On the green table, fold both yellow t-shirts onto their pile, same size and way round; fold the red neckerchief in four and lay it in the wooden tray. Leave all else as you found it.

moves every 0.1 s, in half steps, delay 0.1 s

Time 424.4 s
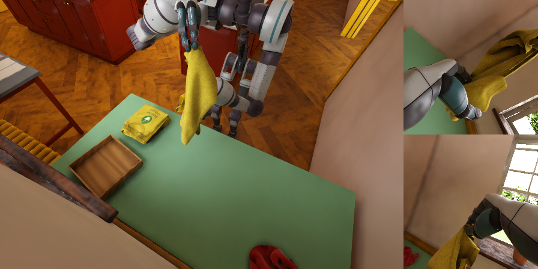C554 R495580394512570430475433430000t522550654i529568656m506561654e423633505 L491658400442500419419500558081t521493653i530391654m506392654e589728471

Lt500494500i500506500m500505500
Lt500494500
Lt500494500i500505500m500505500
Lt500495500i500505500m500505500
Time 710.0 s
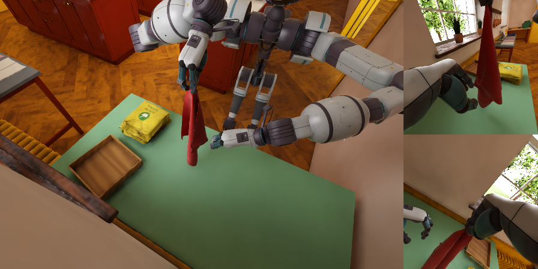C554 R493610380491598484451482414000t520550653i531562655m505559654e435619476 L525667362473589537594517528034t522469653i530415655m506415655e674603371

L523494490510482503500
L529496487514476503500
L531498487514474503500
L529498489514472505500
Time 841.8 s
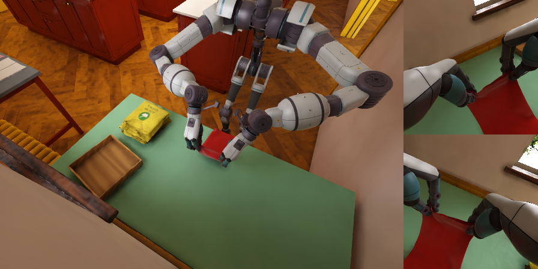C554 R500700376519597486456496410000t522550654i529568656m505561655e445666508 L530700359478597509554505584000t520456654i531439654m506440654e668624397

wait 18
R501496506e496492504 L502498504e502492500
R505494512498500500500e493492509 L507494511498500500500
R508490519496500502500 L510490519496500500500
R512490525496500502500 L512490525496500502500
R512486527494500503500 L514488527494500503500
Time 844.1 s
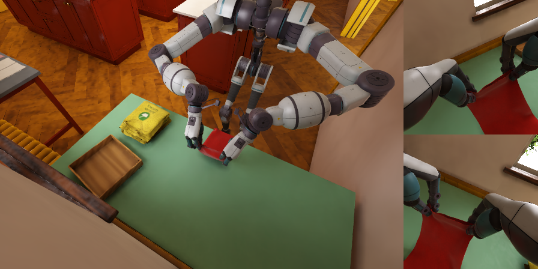C554 R501699379518597485456494410000t522550654i529568656m505561655e444665510 L531699362478597508554506584000t520456654i531439654m506440654e671623397

R512488527494500503500 L516488527494500503500
R514494527494500503500 L515492529496500502500
R514494527496500502500 L514492527496500502500
R515496529496500504500 L517494529494500503500e523498508
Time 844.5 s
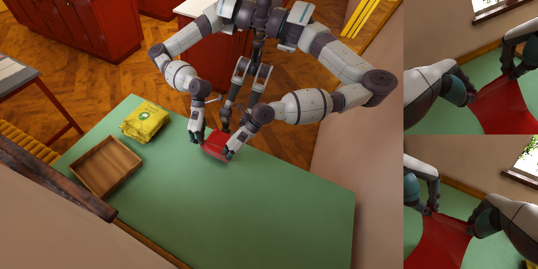C554 R504696384516597480456489411000t522550654i529568656m505561655e443667514 L534696367476597504554510584000t520456654i531439654m506440654e676624399

R515494529494500505500 L517494529494500503500
R517496529494500505500e494502519 L517496529494500503500
R517496529494500503500e494500519 L517498529494500505500
R517498529494500503500 L517500529494500505500
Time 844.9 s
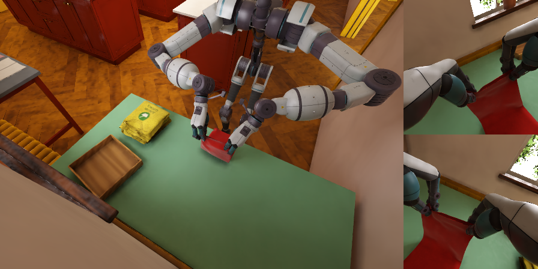C554 R507695389514596476456485411000t522550654i529568656m505561655e441667518 L537695372474596500553515583000t520456654i531439654m506440654e680624401

R517506529494500503500 L516504527494500503500
R514506525492500505500 L514506523492502503500
R512512523492500505500 L512512525490502505500
R512520525492500505500 L514520525490500505500
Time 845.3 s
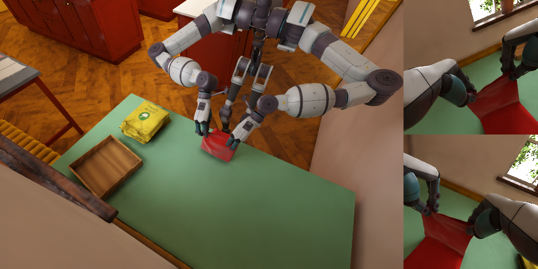C554 R509696395511595472456479412000t522550654i529568656m505561655e441670522 L540696377471596495553520582000t520456654i531439654m506440654e685627403

R514524525492500505500 L514520523492500505500
R514524523491500507500 L514524523492500505500
R512524523491500507500 L514524521491500507500
R512522521490500505500e500516522 L514524523491500507500
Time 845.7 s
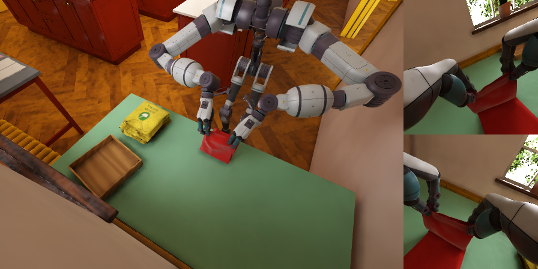C554 R512700399508594466457472414000t521550654i529568656m505561655e442675526 L542700382468594489552527581000t520456654i531439654m506440654e688633405

R512522521490500505500 L512524521490500505500
R512522521490500505500 L512524521490500505500
R512524521491500507500 L512524521488500505500e513520509
R512524521491500507500 L512524521489500507500
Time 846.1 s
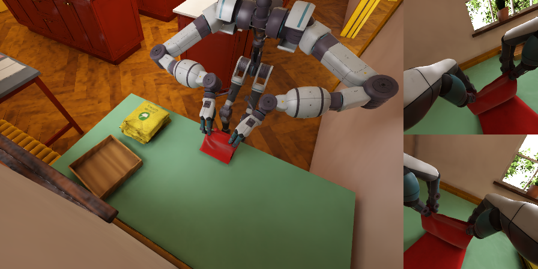C554 R514704403504591460458465416000t521550654i529568656m505561655e442679530 L545705386464592483551534579000t520456654i531439654m506440654e691637407

R512524521489500507500 L512524521491500507500
R512526523488500505500 L514526521491500507500
R512524521488500505500 L514524521488500505500
R510524521489500507500 L512524521488500505500
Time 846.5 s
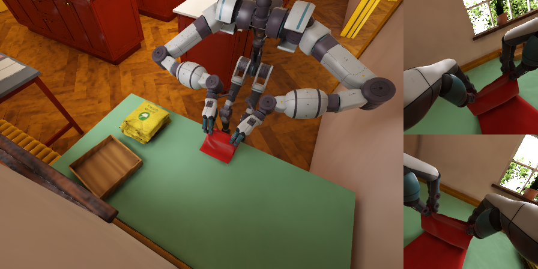C554 R517709407501588453460457419000t521550654i529568656m505561655e444684535 L547709390460589477549542576000t520456654i531439654m506440654e694643409

R512524521489500507500e504520524 L512522521489500507500
R512524523489500507500 L512524521489500507500
R512522521489500507500 L514524521489500507500
R512524521489500507500 L512524521489500507500
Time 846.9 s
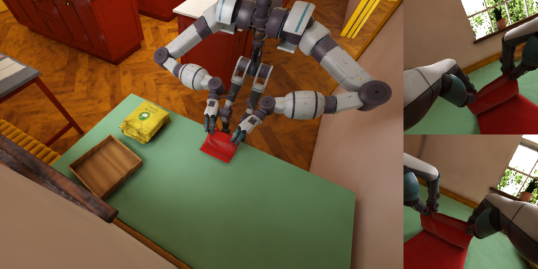C554 R519713411496584446463449423000t521550654i529568656m505561655e445689540 L549713394456585469547550572000t520456654i531439654m506440654e696648412

R512524521488500505500 L512524521489500507500e507522509
R512524521488500505500 L512526521487500507500e505522508
R512524521489500507500 L512524521487500507500
R512526521487500509500 L512526523487500507500
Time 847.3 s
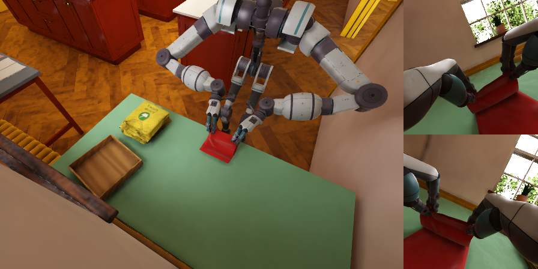C554 R521718415493580440465442427000t521550654i529568656m505561655e448693545 L551718398452579462545559568000t520456654i531439654m506440654e697653414

R512526521487500507500 L514524521487500507500
R512526523487500507500e510518525 L514526521487500507500
R510524523487500507500 L512524521487500507500
R510524521487500507500 L512526521487500507500
